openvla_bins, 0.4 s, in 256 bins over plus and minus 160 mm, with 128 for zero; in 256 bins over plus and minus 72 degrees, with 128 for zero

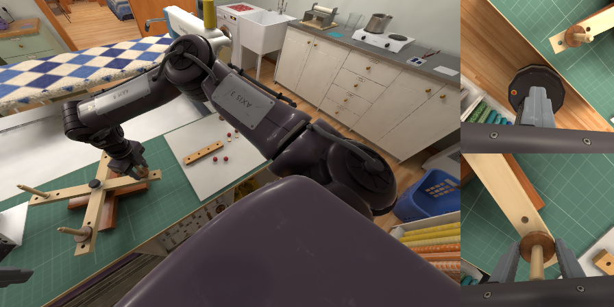R -345 68 592, 0 59 81, 21 -79 58, 46. L -419 244 307, -1 58 81, 27 -78 56, 0. Base. Head -44 54. Camera 656, 0 -59 -81

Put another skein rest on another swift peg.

128 133 134 128 128 128 84 128 128 128 128 128 128 0 128 128 128 128 128
